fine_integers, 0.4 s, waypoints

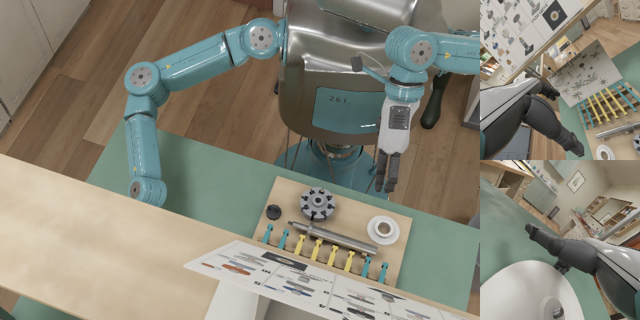R 599 -537 16, 19 -13 -97, 82 -53 23, 0, tips 106 44 72, 21 60 127, 3 59 127. L 474 17 414, 0 0 -100, -100 0 0, 96, tips 15 12 123, 21 -106 124, 4 -106 125. Base. Camera 1073 -163 1400, -50 -7 -86, -11 99 -2
59947,-53679,1578,25772,13983,1585,23,10594,4430,7234,2086,5969,12693,282,5936,12734,47357,1741,41383,22211,-22196,-22,9600,1519,1198,12310,2117,-10567,12423,409,-10621,12529,0,0,0

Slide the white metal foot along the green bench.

54292,-49926,1465,26187,14191,1278,0,10604,4427,7217,2006,4920,12331,363,4777,12225,47245,1829,41428,22221,-22202,0,9600,1519,1198,12310,2117,-10567,12423,409,-10621,12529,0,0,0
